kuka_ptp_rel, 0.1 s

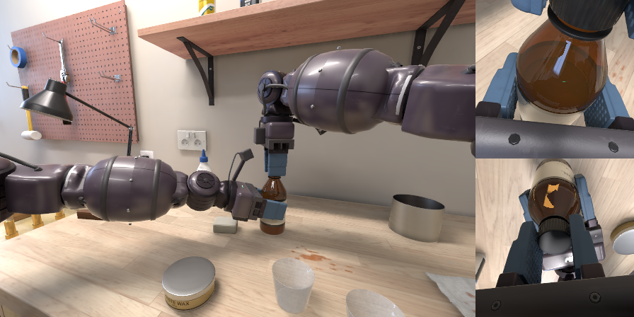R joints 154 28 -87 51 -68 100 124, 807 94 170, -1 0 -100, -92 -38 1, 28. L joints -54 139 95 99 148 -11 126, 807 92 82, 47 -84 -26, -87 -48 0, 58. Torso joints 54. Camera 363 30 277, 93 32 -19, 33 -95 0

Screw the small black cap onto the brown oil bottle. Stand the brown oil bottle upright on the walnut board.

R: PTP_REL {A1 0.01, A2 0.06, A3 0.02, A4 0.10, A5 0.00, A6 -0.01, A7 0.04}
R: GRIP(23.3)
L: PTP_REL {A1 0.08, A2 0.00, A3 -0.07, A4 0.03, A5 -0.09, A6 0.04, A7 0.12}
L: GRIP(52.2)
